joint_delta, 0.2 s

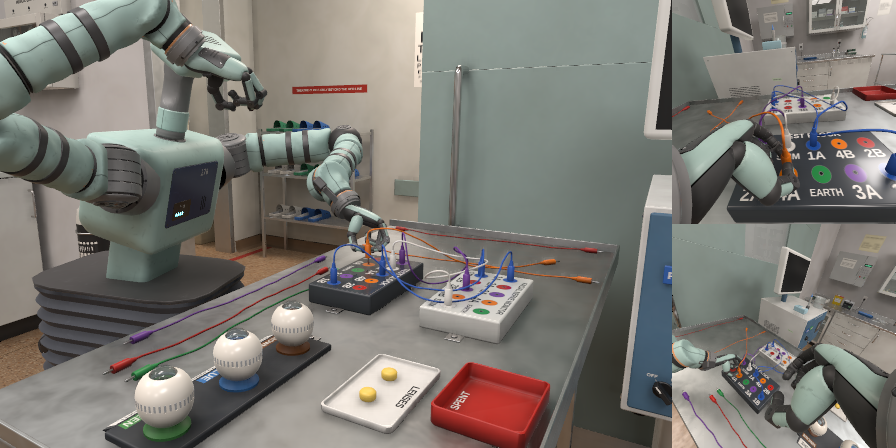R joints 112 113 -47 124 -83 88 -145, 381 -241 1191, 0 50 -87, 100 -1 0, 10, tips 14 23 90, 15 56 91, 5 36 63. L joints 103 46 -86 113 55 -64 149, 547 -57 918, 10 -63 -77, -99 -11 -4, 1, tips 15 -30 90, 15 -50 92, 6 -38 53. Torso joints 156. Base. Camera 767 -1026 1194, -28 94 -21, 96 28 0

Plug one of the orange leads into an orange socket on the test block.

R500500500500500499500499t500500500i500500500m500500500 L505500502492516509488499t501492496i502509495m500500499 B500500500
